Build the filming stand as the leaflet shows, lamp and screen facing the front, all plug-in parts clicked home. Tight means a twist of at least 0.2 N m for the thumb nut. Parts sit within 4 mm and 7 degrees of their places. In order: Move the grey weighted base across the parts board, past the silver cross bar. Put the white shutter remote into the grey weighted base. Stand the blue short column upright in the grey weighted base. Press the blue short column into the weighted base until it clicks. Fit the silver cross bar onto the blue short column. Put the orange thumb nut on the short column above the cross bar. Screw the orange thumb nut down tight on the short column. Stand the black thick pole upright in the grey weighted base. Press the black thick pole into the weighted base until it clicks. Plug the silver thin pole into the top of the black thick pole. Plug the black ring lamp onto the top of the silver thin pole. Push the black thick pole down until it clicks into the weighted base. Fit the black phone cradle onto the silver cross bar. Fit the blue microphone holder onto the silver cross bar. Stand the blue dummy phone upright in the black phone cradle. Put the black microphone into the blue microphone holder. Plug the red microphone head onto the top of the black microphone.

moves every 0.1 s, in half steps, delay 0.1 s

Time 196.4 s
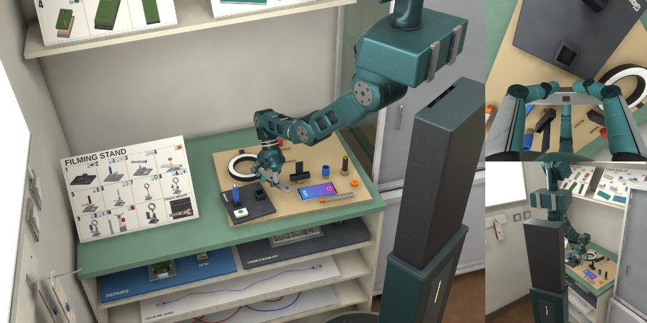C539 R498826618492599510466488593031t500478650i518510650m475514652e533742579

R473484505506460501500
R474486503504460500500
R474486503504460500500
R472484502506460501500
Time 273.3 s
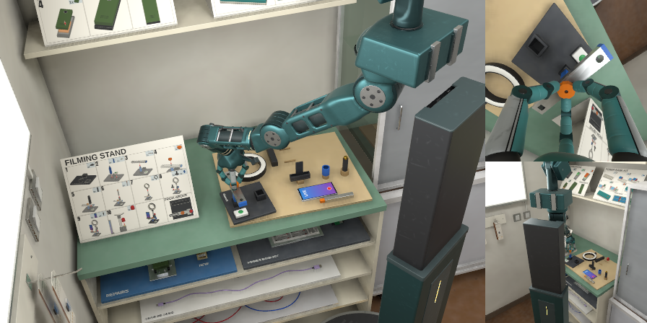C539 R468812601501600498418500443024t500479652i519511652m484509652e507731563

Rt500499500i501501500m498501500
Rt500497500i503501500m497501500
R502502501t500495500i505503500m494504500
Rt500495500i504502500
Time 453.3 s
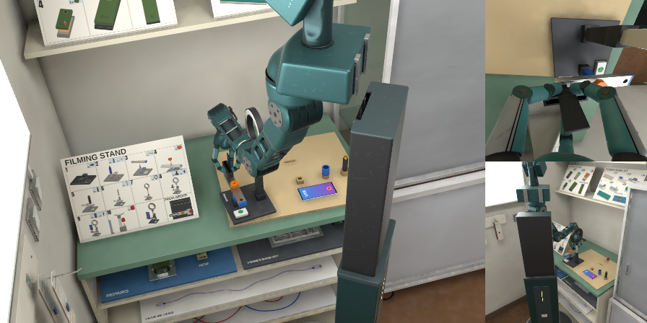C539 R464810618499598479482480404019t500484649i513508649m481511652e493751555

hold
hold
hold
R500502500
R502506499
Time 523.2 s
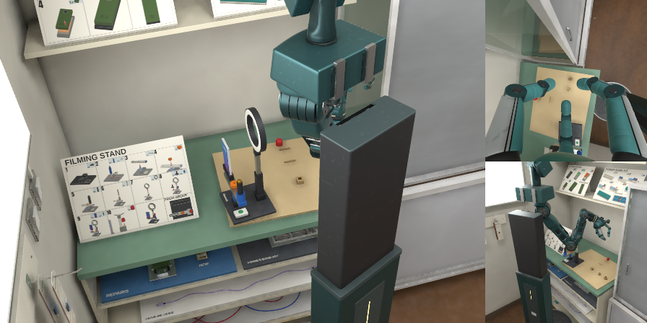C539 R575733623532589531484538409041t500471653i525515653m475514653e543749567

B500500484
R496500501
hold
R498500501500498500500
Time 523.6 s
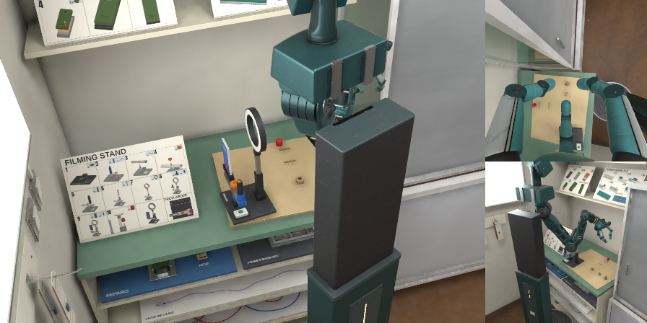C539 R582733620534589529478538410041t500471653i525515653m475514653e546749566

hold
hold
hold
R500502500
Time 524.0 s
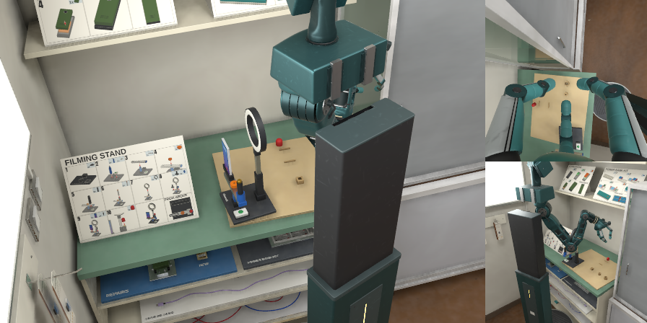C539 R581733620534589529479538410041t500471653i525515653m475514653e546749566

R500508500e500508500
R498516499e500516500
R498524499e501526502
R500532500e501532502
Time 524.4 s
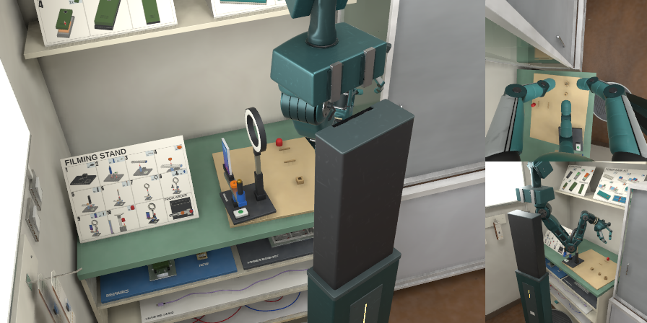C539 R581735620534589529479538410041t500471653i525515653m475514653e546751566

R500540500e502540501
R500546500e499546498
R500554500e496550493
R500554500e496550493
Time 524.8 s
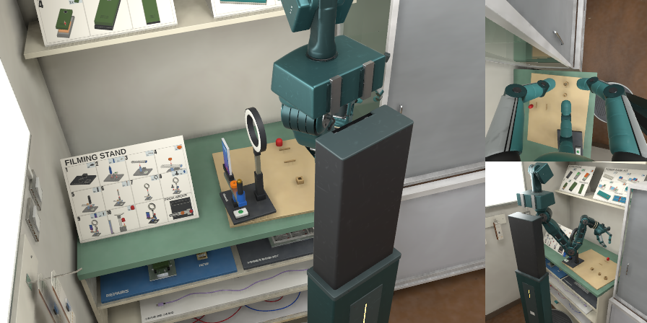C539 R581744620534589529479538410041t500471653i525515653m475514653e546759566

R500550500e497548495
R500544500e501546498
R500544500e500544500
R500544500e500544500
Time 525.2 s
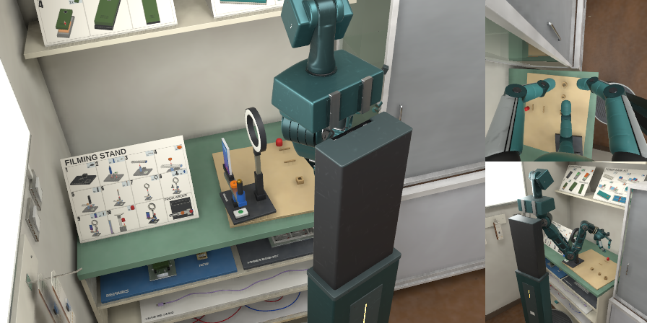C539 R581754620534589529479538410041t500471653i525515653m475514653e545769564

R500542500e501542502
R500542500e500544500
R500542500e500542500
R500542500e500542500
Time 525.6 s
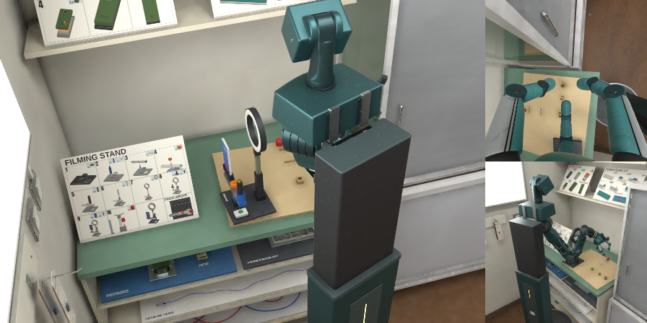C539 R581763620534589529479538410041t500471653i525515653m475514653e545778565

R500540500e501542502
R500544500e500544500
R500544500e500544500
R498542499e500544500
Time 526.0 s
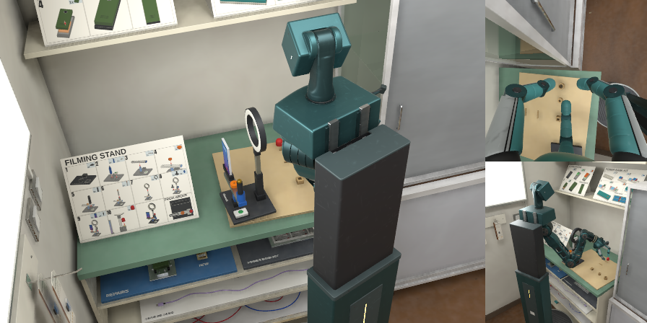C539 R581772620534589529479538410041t500471653i525515653m475514653e545787565

R498542499e500544500
R500544500e500544500
R500546500e501546498
R500542500e502544501
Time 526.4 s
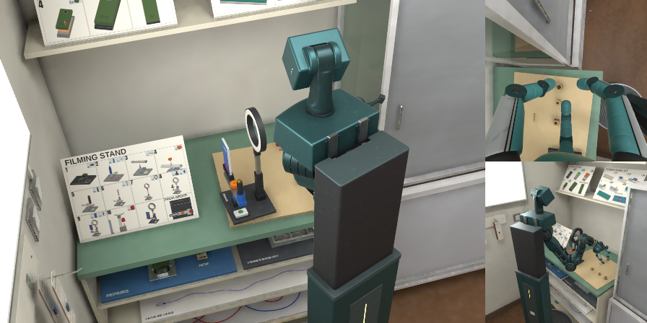C539 R581781620534589529479538410041t500471653i525515653m475514653e545796565

R500542500e500544500
R500542500e501542502
R500546500e500546500
R500544500e500544500
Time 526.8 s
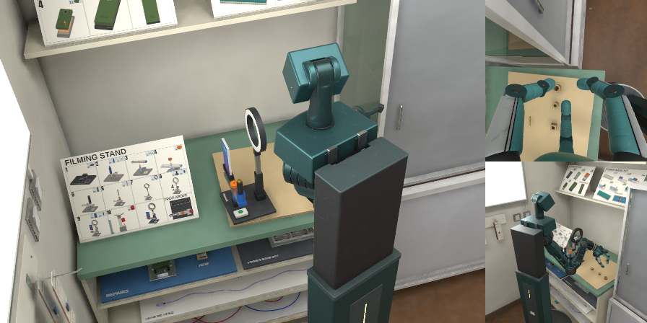C539 R581790620534589529479538410041t500471653i525515653m475514653e545805565

R500542500e500542500
R500542500e500542500
R500542500e500544500
R500544500e500544500
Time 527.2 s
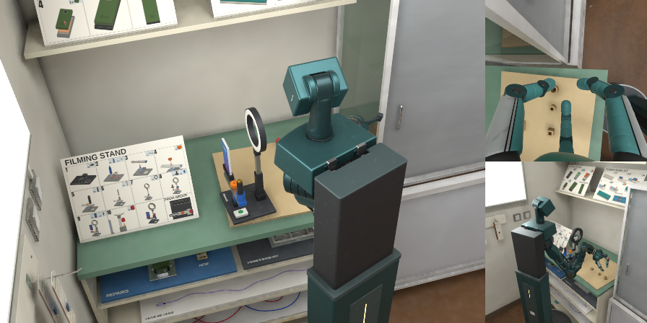C539 R581799620534589529479538410041t500471653i525515653m475514653e545814565

R500542500e502544501
R500542500e502544501
R500540500e501542502
R500534500e504538507
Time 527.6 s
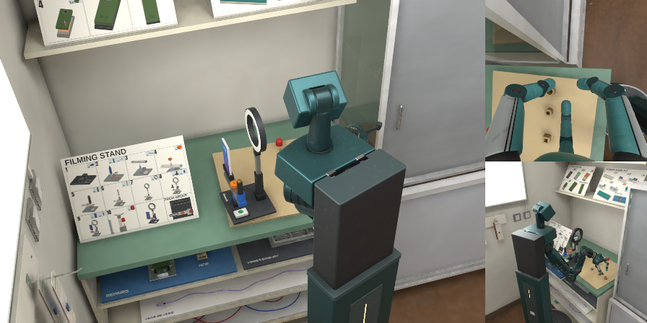C539 R581808620534589529479538410041t500471653i525515653m475514653e546823565

R500526500e504530509
R500516500e503520505
Re500510500
R499504498
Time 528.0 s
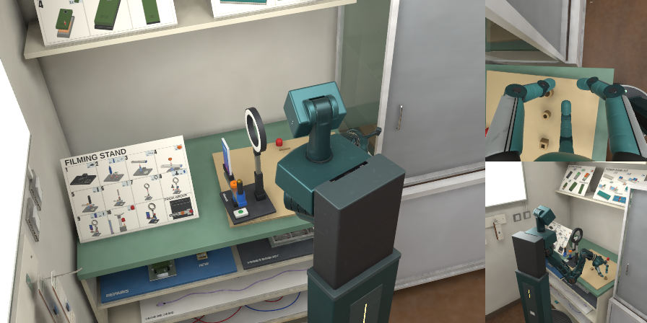C539 R581813620534589530479538410041t500471653i525515653m475514653e546829566

hold
R500502500
hold
hold
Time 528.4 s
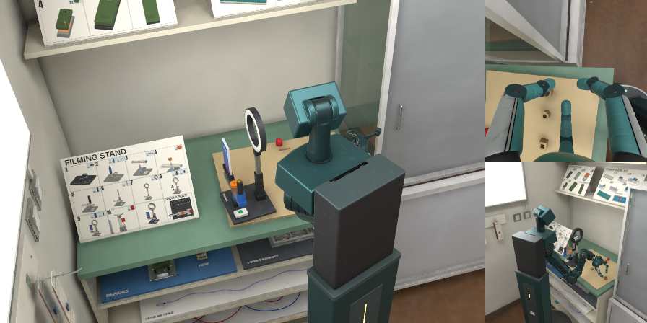C539 R581813620534589529479538410041t500471653i525515653m475514653e546829566

R495500509499496502500
R489498524498492506500
R474496549497486510500
R460494572495478511500
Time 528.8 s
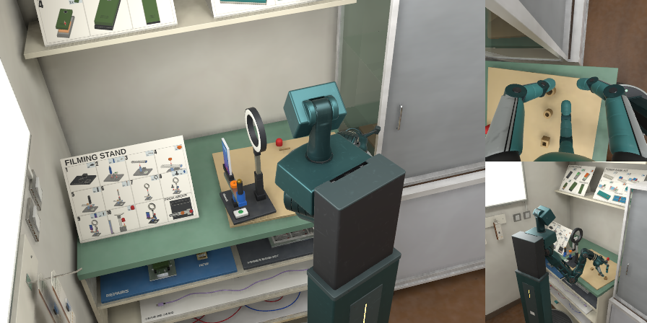C539 R580813623530590530482536409041t500471653i525515653m475514653e547828567

R444498584495476511500
R431506587495476511500
R424514583495478509500
R420516582496480507500
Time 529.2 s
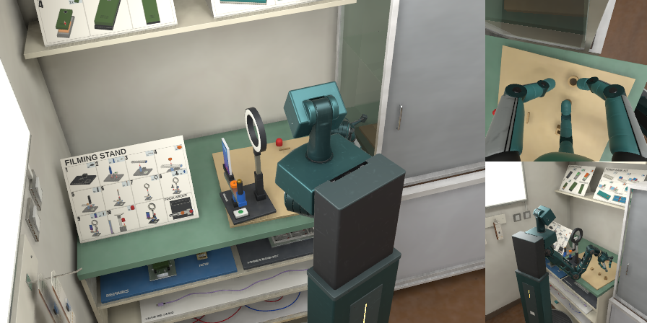C539 R567813640518594530494531405041t500471653i525515653m475514653e545823576

R420520580496482505500
R420520582496482505500
R418522579493480504500
R418520579490480506500
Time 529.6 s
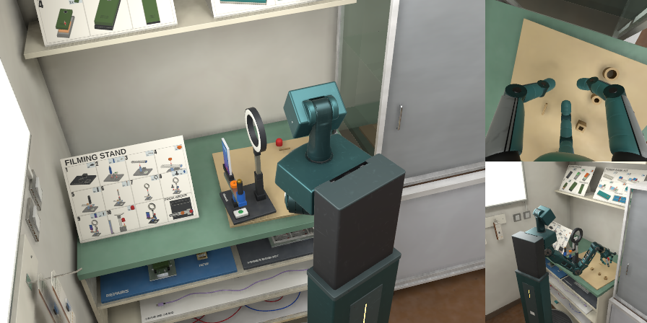C539 R551817657511595528506527404041t500471653i525515653m475514653e537819583

R416518579486482505500
R415518576484484506500
R413518576482482505500
R415520576482482504500
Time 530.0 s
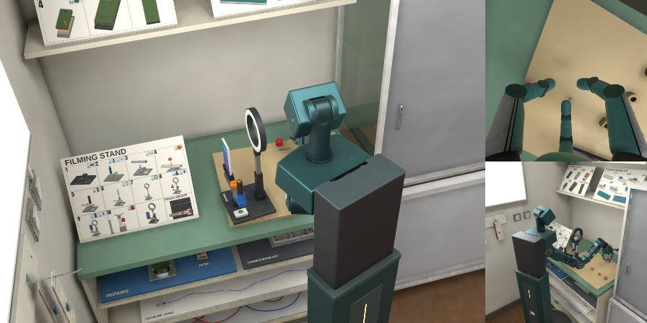C539 R533821672504598517517516403041t500471653i525515653m475514653e530810592

R421520570482484504500
R426522559484486504500
R438522545487488503500
R450518532489490501500
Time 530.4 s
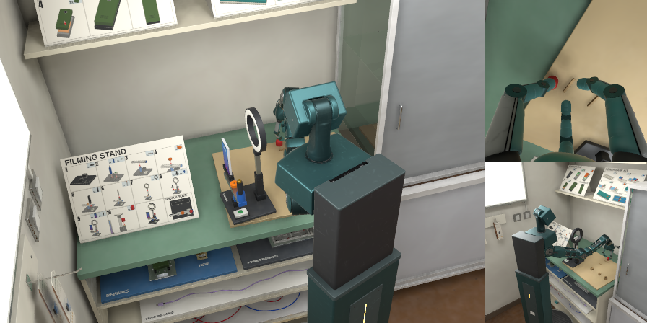C539 R517826685501600504528504404041t500471653i525515653m475514653e523792602

R468512520494494500500
R485504510
hold
hold
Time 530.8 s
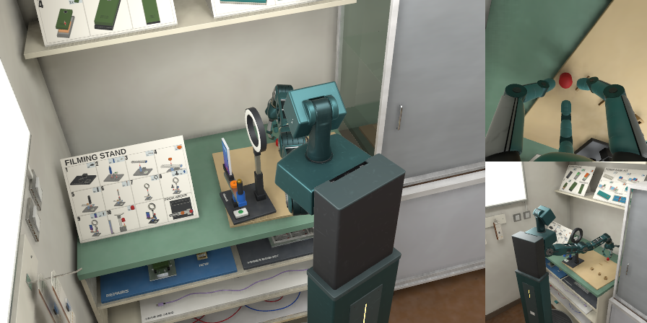C539 R511828688501600500531499405041t500471653i525515653m475514653e519779607

R500502500
hold
hold
hold
R502506501
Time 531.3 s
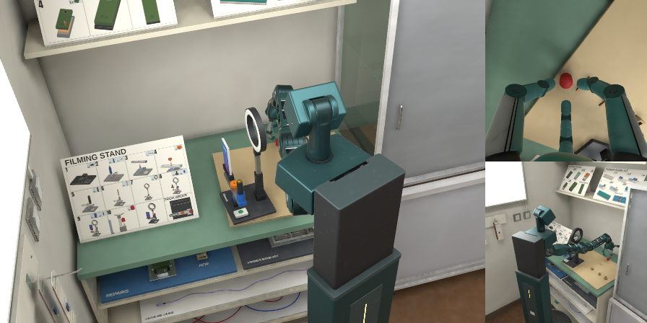C539 R511828688500600500531500405041t500471653i525515653m475514653e519780606

R502516501499500502500
R500528500
R499536502
R499536502
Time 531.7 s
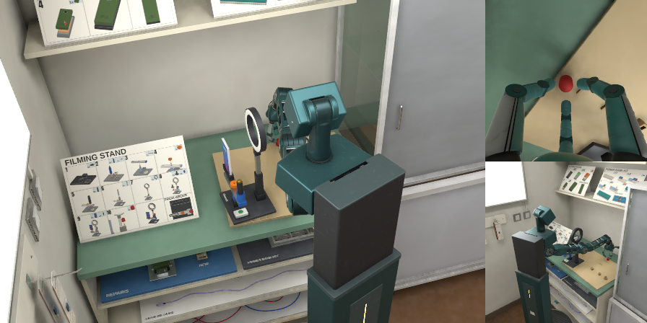C539 R511832689500600500531500405041t500471653i525515653m475514653e519780606

R500528500
R500520500
R500512500
hold
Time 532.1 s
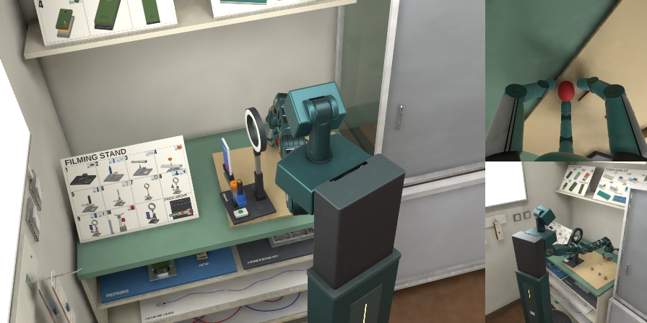C539 R511837689500600500531500405041t500471653i525515653m475514653e519781606

R500502500
hold
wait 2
Rt500506500i495497500m505497500
hold
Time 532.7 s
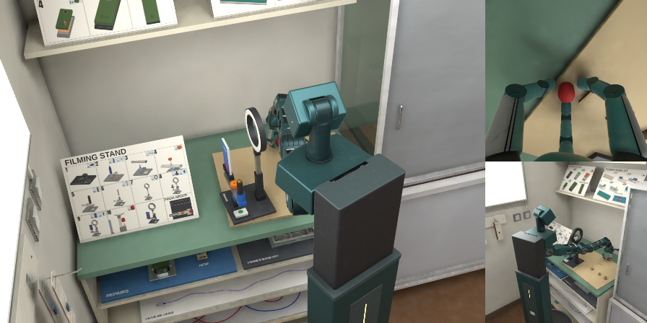C539 R511838689500600500531500405041t500471653i525515653m475514653e519781606

Rt500506500i495497500m505497500
Rt500506500i495497500m505497500
Rt500502499i498499499m502499499
Rt500505498i493496497m507496497
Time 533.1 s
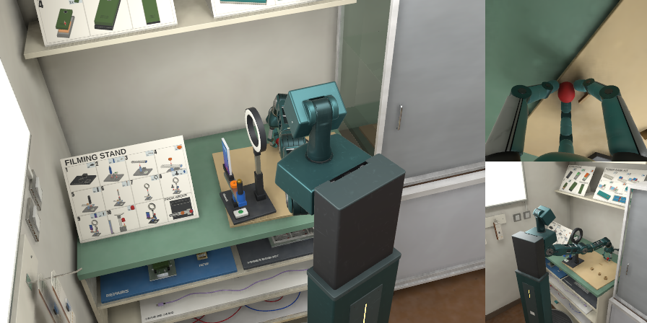C539 R511838689500600500531500405028t500478653i520511653m481511653e519781606

Rt500510496i487493494m513493494
Rt500514494i483490491m517490491
hold
hold
R500494500t500512495
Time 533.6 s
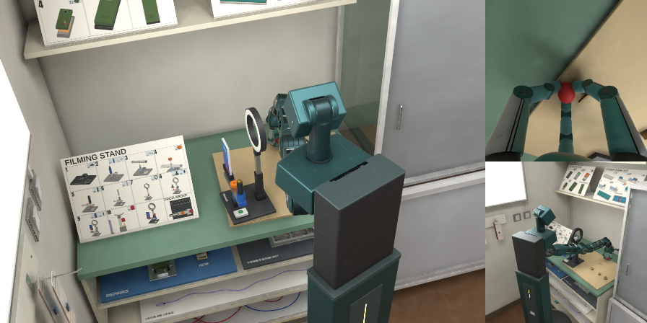C539 R511838689500600500531500405022t500481652i517510652m483510652e519781606

R500486500
R501478496504500501500
R505474491508500500500
R508478479515500500500
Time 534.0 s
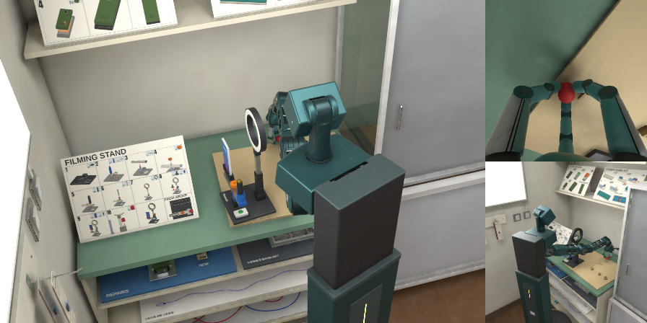C539 R511835688499600502531502405022t500481652i517510652m483510652e519783606

R510480472520500501500
R512486462526500503500
R516486457532500503500
R515488454534500503500
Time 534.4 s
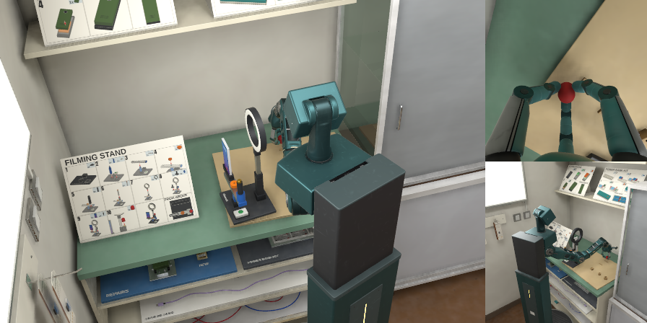C539 R513830683498598518531518407022t500481652i517510652m483510652e521801598

R515490454532500503500
R512492462527500501500
R509494474520500501500
R504496486512500501500
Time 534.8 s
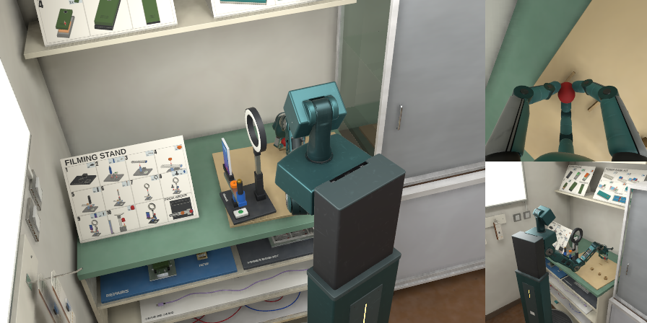C539 R516828675497592539531538413022t500481652i517510652m483510652e523819584

R502500494
hold
hold
R500498500
R500494500
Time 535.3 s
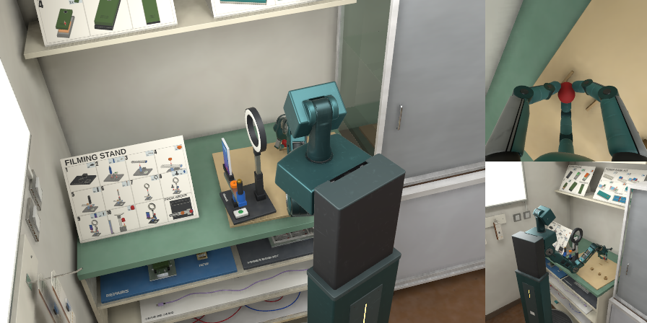C539 R516828674496590543530541414022t500481652i517510652m483510652e523822581

R500486500e499486502
R500476500e500476500
R500468500e500466500
R500462500e500460500
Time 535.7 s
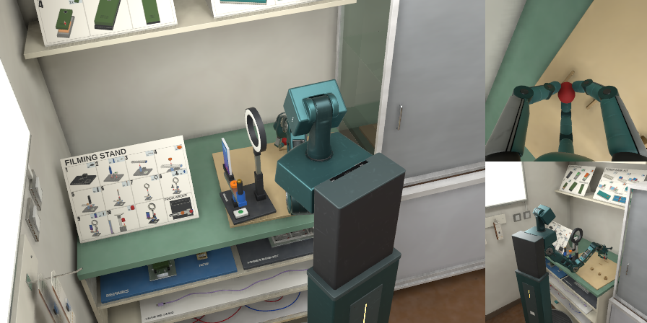C539 R516825674496590542530541414022t500481652i517510652m483510652e523819581

R500452500e499454502
R500444500e499450504
R500446500e499452504
R500454500e499454502
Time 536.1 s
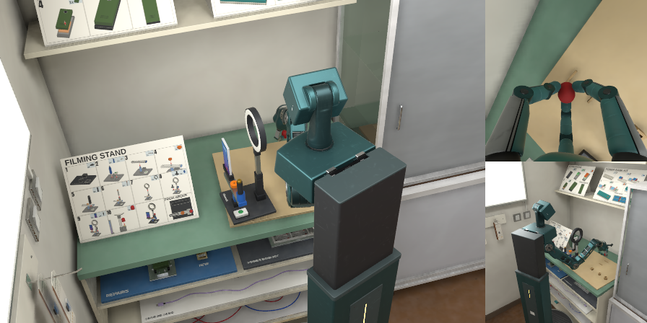C539 R516816674496590542530541414022t500481652i517510652m483510652e523810582

R498456499e500456500
R498454499e500456500
R500456500e500456500
R500458500e500456500
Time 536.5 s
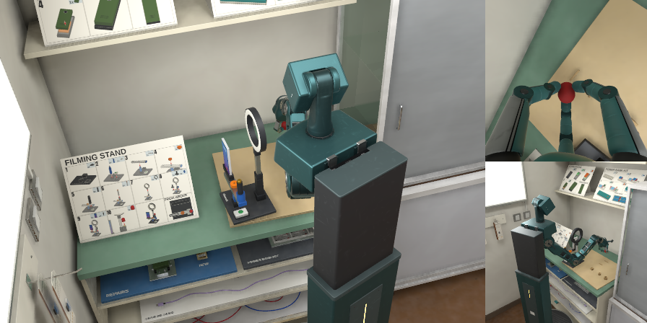C539 R516806674496590542530541414022t500481652i517510652m483510652e523801582

R500460500e501458498
R500456500e500456500
R500456500e500456500
R500454500e500456500
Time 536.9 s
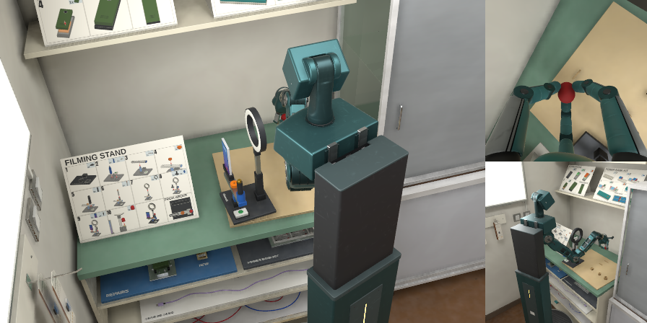C539 R516797674496591542530541414022t500481652i517510652m483510652e523792582

R501456498e500456500
R500454500e500456500
R500458500e500456500
R500456500e500456500
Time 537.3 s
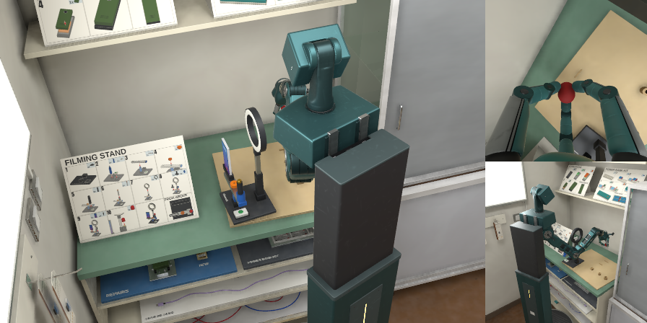C539 R516788674496591542530541414022t500481652i517510652m483510652e523783582

R500460500e501458498
R500456500e500456500
R500458500e500456500
R500454500e500454500
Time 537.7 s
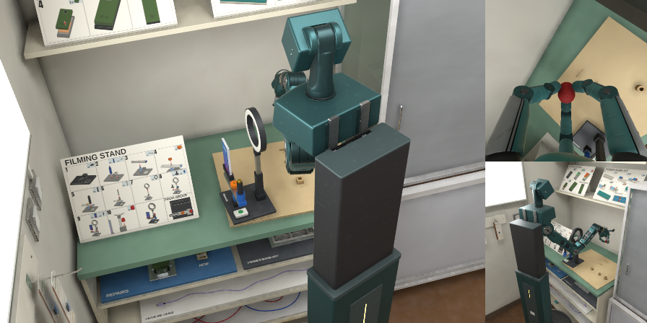C539 R516779674496591542530541414022t500481652i517510652m483510652e523774582

R500454500e500454500
R500454500e500454500
R499454498e500456500
R498454499e500456500
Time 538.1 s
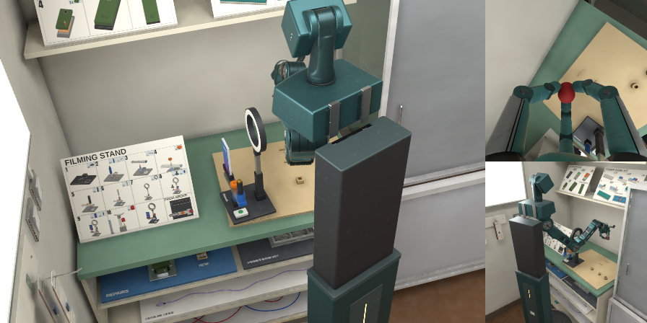C539 R516770674496591542530541414022t500481652i517510652m483510652e523765582

R500456500e500456500
R500462500e501458498
R500468500e500462494
R500478500e499472496
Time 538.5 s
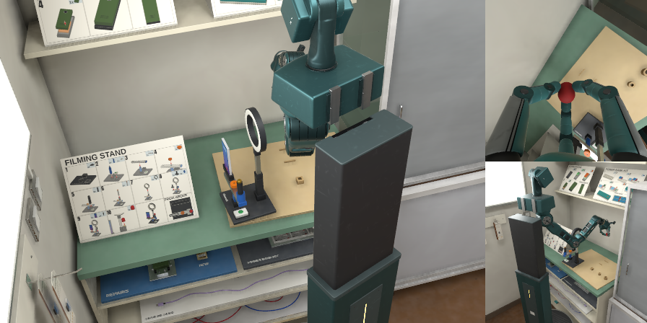C539 R516761674496590542530541414022t500481652i517510652m483510652e523756582

R500486500e501484498
hold
Rt500512494i485490492m515491492
hold
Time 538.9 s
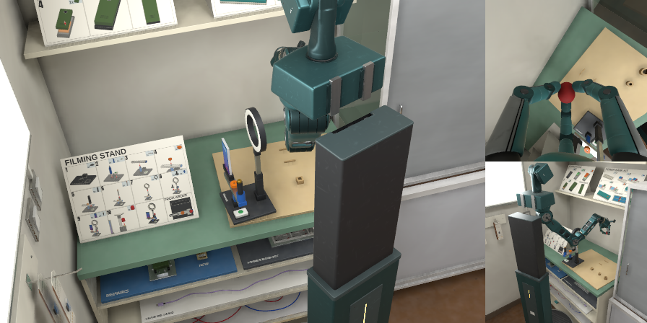C539 R516758674496591542530541414022t500481652i517510652m483510652e523752581

R500498500
hold
R495496495
R486490484502496501500
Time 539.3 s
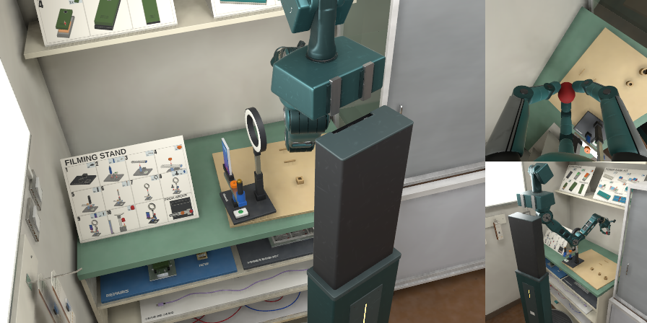C539 R516758674496591542530541414022t500481652i517510652m483510652e523752581

R472480467503492503500
R455470446507488504500
R440462432511484505500
R432460421511482505500
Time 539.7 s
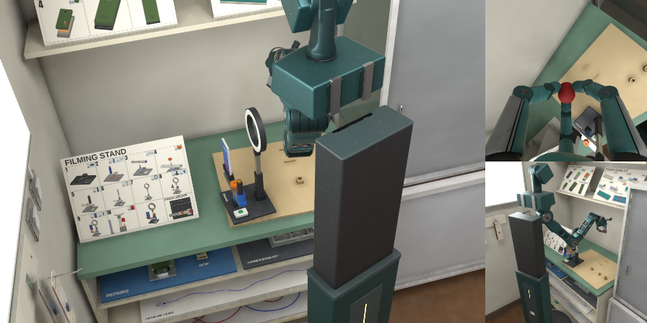C539 R509753666492589546535546418022t500481652i517510652m483510652e522755578

R429460419511482507500
R429464419511482507500
R427468418511482505500
R424472419511482505500
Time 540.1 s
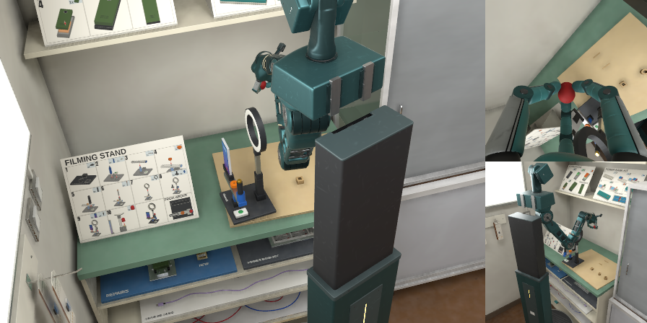C539 R495745650482584552543554427022t500481652i517510652m483510652e518760571

R421476418508482502500
R418484420504480499500
R416492421500480494500
R417504424495480488500
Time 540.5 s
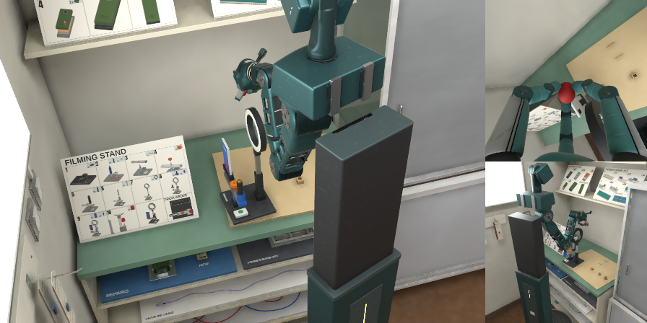C539 R479741633475581554551558437022t500481652i517510652m483510652e512764564

R421516425490480485500
R428532422484478481500
R442546422479478478500
R459560423475478477500
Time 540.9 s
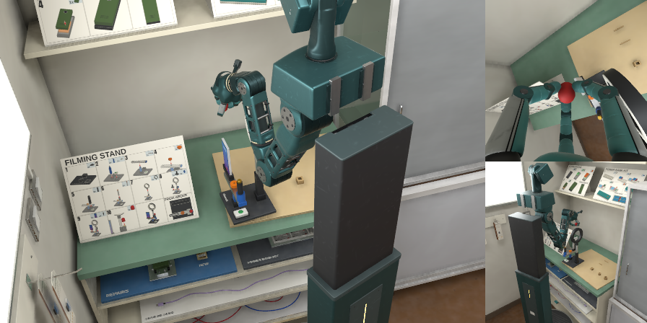C539 R463746617478587544566546441022t500481652i517510652m483510652e502764559

R479570426474480481500
R499578427474480482500
R516584432473482484500
R529586438475482485500
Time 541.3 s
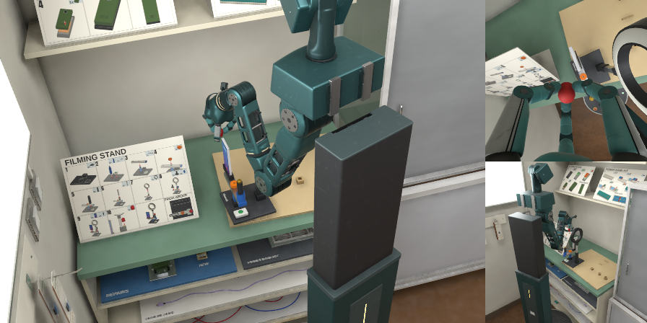C539 R460761601487596525580525445022t500481652i517510652m483510652e501767552

R539588442475484485500
R546586444475484485500
R545578450478486488500
R538566460482488489500
